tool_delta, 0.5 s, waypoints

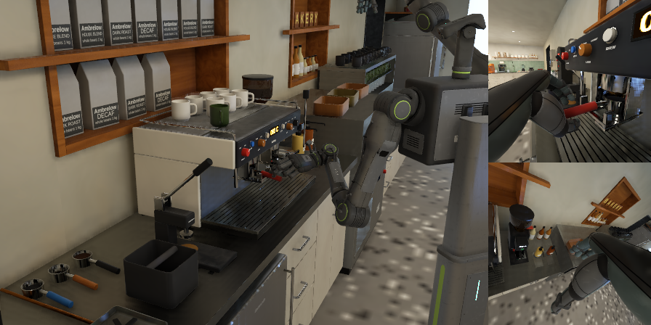R 583 10 2366, 0 100 0, -32 0 95, 114, tips 18 -13 147, 25 124 148, 5 125 149, -15 125 145, -33 123 122. L 141 671 1897, -77 64 3, 45 50 74, 41, tips 18 -27 148, 28 -85 149, 8 -85 149, -11 -48 77, -26 -47 70. Camera 892, 0 31 95, 100 0 0

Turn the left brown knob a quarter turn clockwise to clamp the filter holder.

R499499500t500500500 L558427440501569499505t500503500i500497500m500497500r500501501l501500501
